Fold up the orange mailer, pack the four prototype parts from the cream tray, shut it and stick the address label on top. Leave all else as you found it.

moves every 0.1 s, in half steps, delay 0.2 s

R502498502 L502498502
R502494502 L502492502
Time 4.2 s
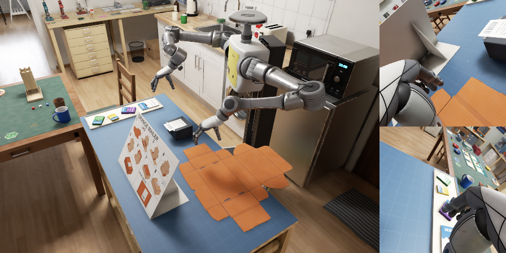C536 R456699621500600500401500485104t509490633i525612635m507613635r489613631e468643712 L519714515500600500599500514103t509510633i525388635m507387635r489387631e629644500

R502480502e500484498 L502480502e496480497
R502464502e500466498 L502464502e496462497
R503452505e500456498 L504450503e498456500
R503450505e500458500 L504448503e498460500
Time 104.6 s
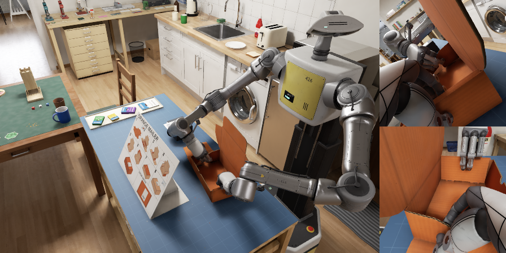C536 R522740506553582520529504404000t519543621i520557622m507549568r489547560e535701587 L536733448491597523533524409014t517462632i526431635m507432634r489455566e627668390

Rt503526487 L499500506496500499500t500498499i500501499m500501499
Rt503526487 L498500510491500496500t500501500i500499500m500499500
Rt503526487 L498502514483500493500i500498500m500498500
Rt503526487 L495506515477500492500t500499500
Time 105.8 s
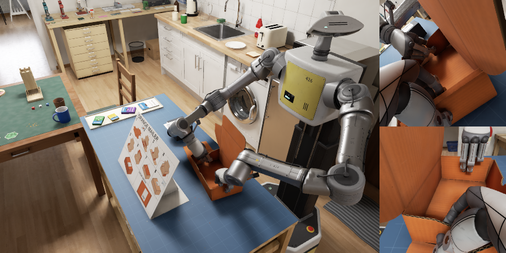C536 R523740506553582520529505404000t519543621i520557622m507549568r489547560e535701587 L536734449500600499535499406006t517459631i525436633m507436633r489456566e618660391

Rt503526487 L502496500508500503500t502470485r500499497
Rt503526487 L502496498511500504500t503469484i497516494m500516492r500499497
Rt503526487 L502498498515500505500t502469484
Rt503526487 L503498496517498505500t502469484i498518493m499517492r500499498
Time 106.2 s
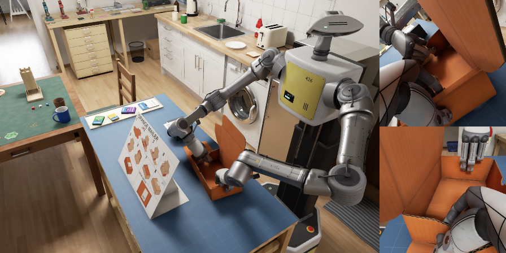C536 R523740506553582520529504404000t519543621i520557622m507549568r489547560e535701587 L536733449499600502534502406003t518457631i525437634m506437633r489455563e620661391

Rt503526487 L503498496517498507500t502469485
Rt503526487 L503498496517500507500t502469484
Rt503526487 L503496494515500505500t502469484m496517490
Rt503526487 L503496496511500504500t502470484i495518492m496518490
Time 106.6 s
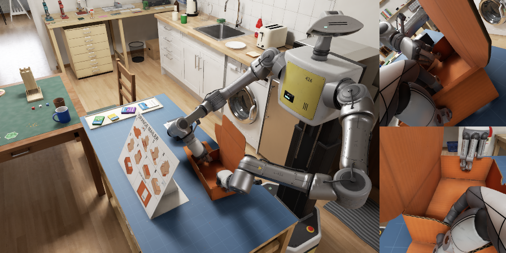C536 R523740506553582520529504404000t519543621i520557622m507549568r489547560e535701587 L536733448495599514534515407002t518456631i527437634m509437634r489453560e624665390

Rt503526487 L503498496508500503500t502470485
Rt503526487 Lt501470485
Rt503526487 Lt501471484m501519489
Rt503526487 Lt501471485i496519491
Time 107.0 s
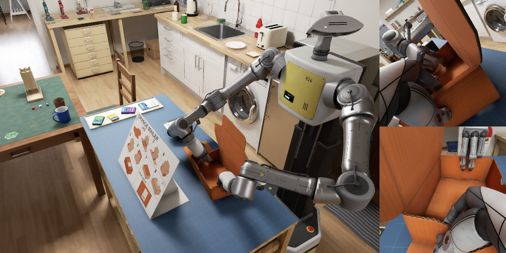C536 R523740506554582520529504404000t518543621i520557622m507549568r489547560e535701587 L536733448491597522533524409002t518455632i526436635m504437635r489453561e627668390

Rt503526487 Lt500474487i497516493m503517491
Rt503526487 L500502498t498482492i497512495m506514493
Rt503526487 L500508498t497487495i498510496m505511494
Rt503526487 L500512498500498498500t496491497i498508497m503509496
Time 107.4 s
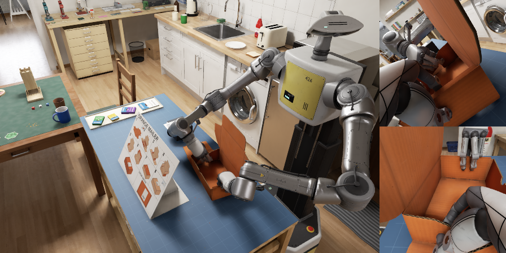C536 R523740506554582520529504404000t519543621i520557622m507549568r489547560e535701587 L536733448491597523533524409002t518455632i526436635m501437635r489453560e627668390

Rt503526487 L500512500t495493498i499507498m501507497
Rt503526487 L502516500t495495498m500506497
Rt503526487 L502520498t494496499i499506498
Rt503526487 L502526498t494496499
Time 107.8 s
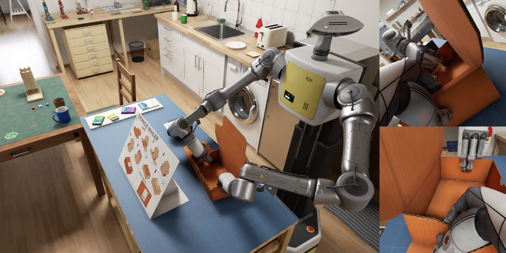C536 R523740506553582520529504404000t519543621i520557622m507549568r489547560e535701587 L536734448491597523533524409004t518457632i526436635m507436635r489453560e627669390

Rt503526487 L502532498t500494498i499503498m500504498e490510508
Rt503526487 L502536498t500494498i499503499
Rt503526487 L502538498t500494498m500503499
Rt503526487 L502538498t500495498i499503499
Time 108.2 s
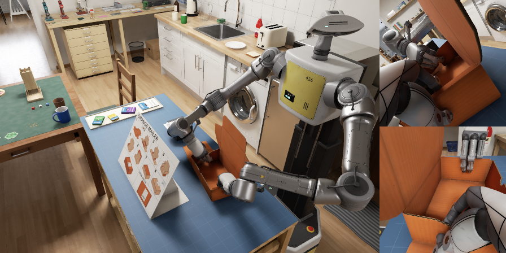C536 R523740506553582520529505404000t519543621i520557622m507549568r489547560e535700586 L536735448489597523533525409005t517458633i526437635m507437634r489453559e627669391

Rt503526487 Lt500495498
Rt503526487
Rt503526487 Lt500495499
Rt503526487 Lt500495499i500502500
Rt503526487 L504540499t500496499m500502499
Rt503526487 L504542499t500497499
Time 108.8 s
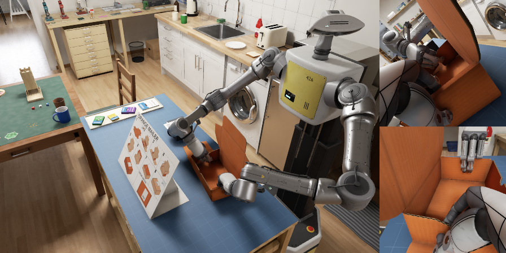C536 R523740506553582520529505404000t519543621i520557622m507549568r489547560e535700586 L536735448487597522532525409006t517458633i525436635m507436634r489453559e627669391

Rt503526487 L504544499t500497499
Rt503526487 L504546499t500497499i500501499
Rt503526487 Lt500497499r500501502
Rt503526487 Lt500497500
Rt503526487
Rt503526487
Rt503526487 L504542499t500498499i500501500m500501500
Rt503526487 L504528503497500485500t500499500r500500501
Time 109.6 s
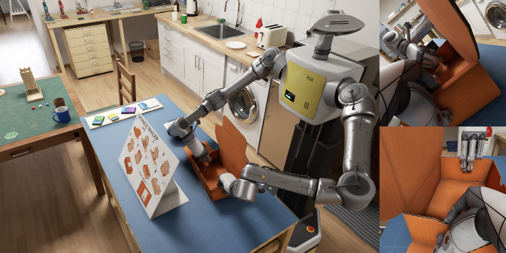C536 R523740506553582520529505404000t519543621i520557622m507549568r489547560e535700586 L536735448486597522532525409007t517459633i525436634m507436634r489453559e628670391

Rt503526487 L501514506493500482500t500501500i500499500m500499500r500499500
Rt503526487 L500502512485500481500r500499500
Rt503526487 L498494514479500482500t500501500i500499500r500500501
Rt503526487 L497490516475500483500t500501500i500499500m500499500
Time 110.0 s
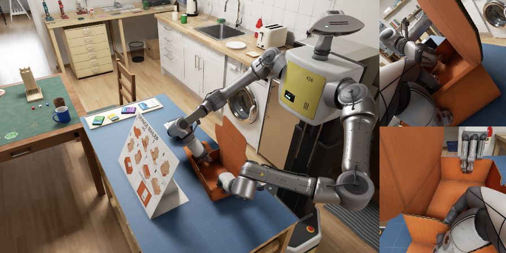C536 R523740506553582520529505404000t518543621i520557622m507549568r489547560e535701586 L536735448490598518533520408009t517460634i526435635m507435635r489453559e626668390

Rt503526487 L499490514474500487500t500501501i500498501r500504512
Rt503526487 L501494508t502483495i499506499m499506498r500503510
Rt503526487 L502496502t504467486i498514495m499514494r500501505
Rt503526487 L502498498t506457478i497519492m499518491r500500497
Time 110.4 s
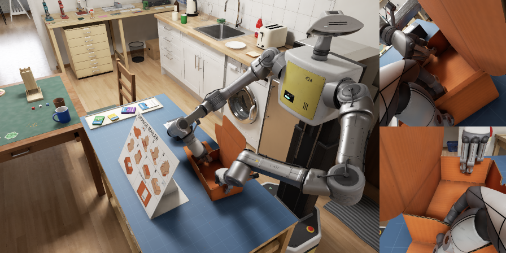C536 R523740506553582520529505404000t519543621i520557622m507549568r489547560e535701587 L535734450500600500534500406016t516465635i526433635m507433635r489456566e619661391

Rt503527487 L502500500t505461479i498514494m499514493r500500497
Rt503527486 Lt505462479i498514494m498514493r500499497
Rt503527486 L502498500502500500500t505463480r500499497
Rt503526486 L502496498508500503500t504463479
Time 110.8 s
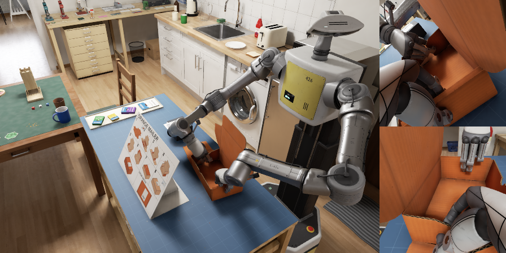C536 R523740506553582520529505404000t518543621i520557622m507549568r489547560e535701587 L536734449500600499534499406003t517458633i525439633m507439633r489456566e618660391

Rt503526487 L503496496511500506500t504463480r500499497e511506496
Rt503527487 L503498496515500507500t504463480r500499497
Rt503527487 L503498494517500505500t504464480
Rt503527486 L503498494517500505500t504464480r500499499
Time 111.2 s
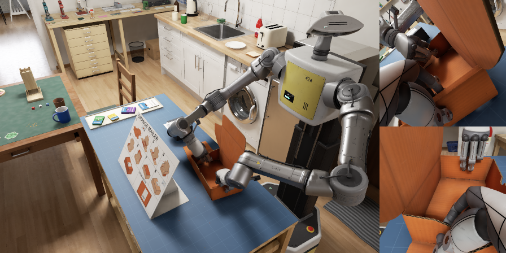C536 R523740506553582520529504404000t518543621i520557622m507549568r489547560e535701587 L536733449497600506534506406003t517458633i526438634m505439634r489454562e620661390

Rt503526486 L503498494517498505500t503465481i496516493m500516492
Rt503526486 L503498494515498505500t503465481
Rt503527486 L503498494511500506500t503465481m500517491
Rt503527487 L501496494508500503500t503466481
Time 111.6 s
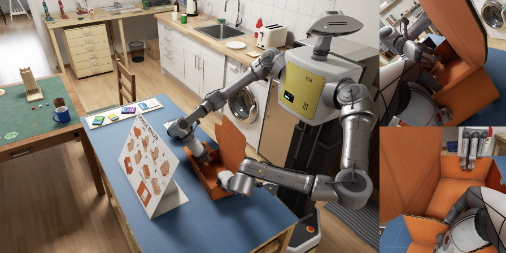C536 R523740506554582520529504404000t518543621i520557622m507549568r489547560e535701587 L536733449493598518534520408003t517457633i525437634m505438634r489453561e625665390

Rt503527487 Lt502466481
Rt503527486 Lt502466482m503518490
Rt503526486 Lt502466481i498518492
Rt503526486 L500498498t501470484i499515494m503516491
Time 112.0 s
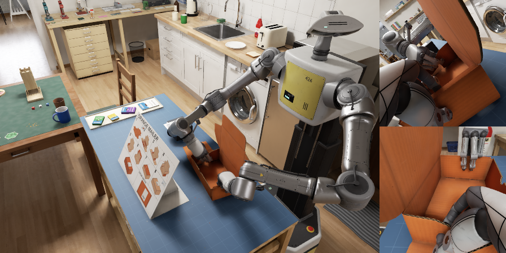C536 R523740506554582520529504404000t518543621i520557622m507549568r489547560e535701587 L536733448492597522532524408003t518456633i524437634m502438635r489453561e626667390

Rt503527486 L500502498t499477490i499511496m502512494r500500499
Rt503527486 L500508498t498482493i499508497m502510495
Rt503527487 L502510498t497486495i498507498m501508496
Rt503526487 L502510500t496488496i499505498m501506497
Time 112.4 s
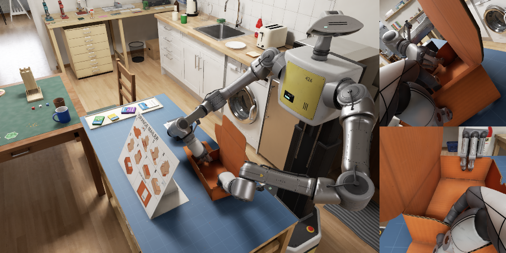C536 R523740506554582520529504404000t518543621i520557622m507549568r489547560e535701587 L536734448491597522533524409003t517457633i526437635m505437635r489453561e627667390

Rt503526487 L502514500t496490496m500505497
Rt503526486 L502520500t495492497
Rt503526486 L502526500t495493498i499504499m500505498
Rt503527487 L502530500t500492497i499503499m500504498
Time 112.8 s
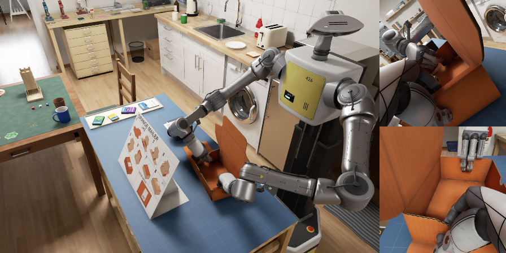C536 R523740506553582520529505404000t518543621i520557622m507549568r489547560e535701587 L536734448490597523533524409005t517457633i525436635m507437635r489453560e627668390

Rt503527487 L502534500t500492498
Rt503526487 L502538498t500492498m499504499e490512508
Rt503526486 Lt500493498
Rt503526486 Lt500493498m499503499
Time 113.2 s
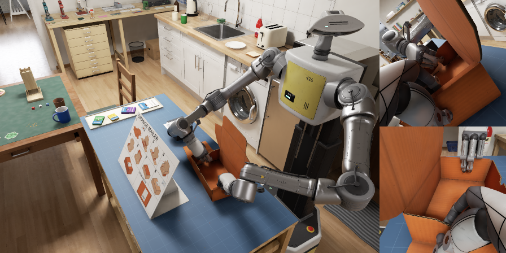C536 R523740506553582520529505404000t519543621i520557622m507549568r489547560e535701586 L536735448488597522532525409005t517458633i525436635m507437634r489452560e627669391

Rt503527486 L502538500
Rt503527487 Lt500493497
Rt503527487 Lt500493498
Rt503526486 L502540500t500494498i500502499
Rt503526486 Lt500494498m500502499
Rt503526486 L504544499t500495498
Rt503527487 Lt500495499i500501500r500501501
Rt503527487 Lt500495499
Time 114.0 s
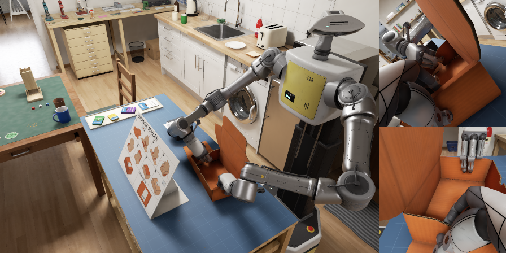C536 R523740506553582520529505404000t518543621i520557622m507549568r489547560e535701586 L536735448487597522532525409006t517459633i525436634m506437635r489453560e627669390

Rt503526487 Lt500495499
Rt503526486 L504544501t500495499
Rt503526486
Rt503527486 L504542501t500496499i500501500m500501500
Rt503527487 L504528503499498486500t500499500i500501500r500500501
Rt503527487 L501514506493498484500t500500499i500499500m500499500
Rt503526486 L500502512485500483500t500501500
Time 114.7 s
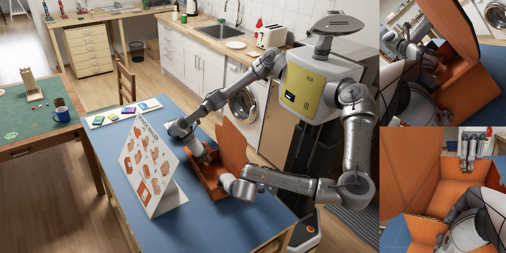C536 R523740506553582520529505404000t518543621i520557622m507549568r489547560e535701586 L536735448486597522532525409007t517459634i526436635m506436635r488453560e627669390

Rt503526486 L497492516479500482500i500498500m500499500r500500501
Rt503527486 L497490516473500483500t500501500m500498500
Rt503527487 L498490514474500487500i500501500m500499500r501504511
Rt503527487 L500492510i500504500
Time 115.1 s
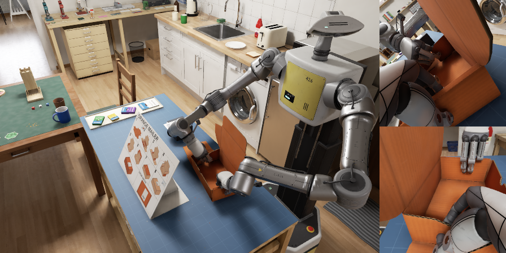C536 R523740506554582520529505404000t518543621i520557622m507549568r489547560e535701587 L536735449495599511534512407011t516462634i526434635m506435635r488453560e622663390

Rt503527486 Lt500498499m500499500
Rt503526486 L504500499t501487497i499502499m500504499r500500502
Rt503526486 L503502496t503472489i498509496m500511495r500499498
Rt503527486 Lt505460481i497517493m499517492r500500497
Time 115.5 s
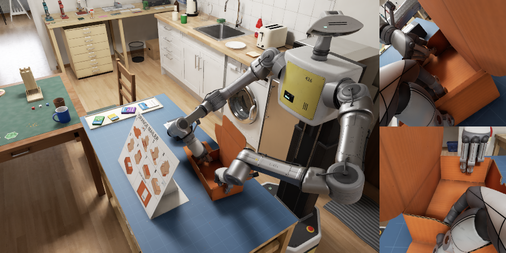C536 R523740506554582520529504404000t518543621i520557622m507549568r489547560e535701587 L535733450500600500535500406015t516466635i526435636m506434635r489457571e618659391

Rt503527486 L502498500502500500500t505462480i497517493m499516492r500500497
Rt503527486 L502498500508500503500t504464481r500500497
Rt503527486 L502498498511500504500t504464481r500500497
Rt503527486 L503498496515500505500t504464481i498515493r500500497
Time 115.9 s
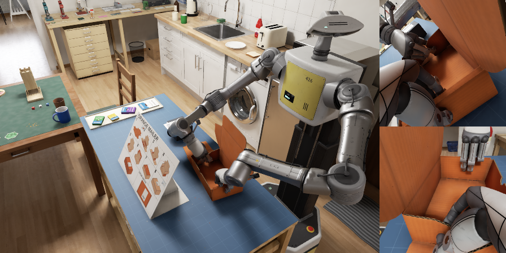C536 R523740506553582520529505404000t518543621i520557622m507549568r489547560e535701587 L536733449500600500534500406003t517458633i525439634m506439633r489456568e619659391

Rt503527486 L503498496517498505500t503465481r500499497e513512498
Rt503527486 L503498496517498507500t503466482i498516493m499515492r500499497
Rt503527486 L503496496515500507500t503466482r500499497
Rt503527486 L503498494515500505500t503467482
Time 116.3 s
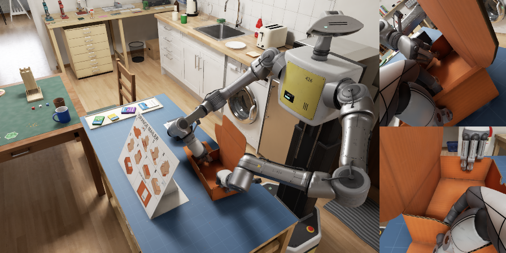C536 R523740506554582520529504404000t518543621i520557622m507549568r489547560e535701587 L536733449496599511534511407003t517457633i525438634m507438634r489456564e622662390

Rt503527486 L501498496513500504500t502467483i497518492m499517491r500499498
Rt503527486 L501498496t502468483r500499499
Rt503527486 Lt502468483
Rt503527486 Lt502468483
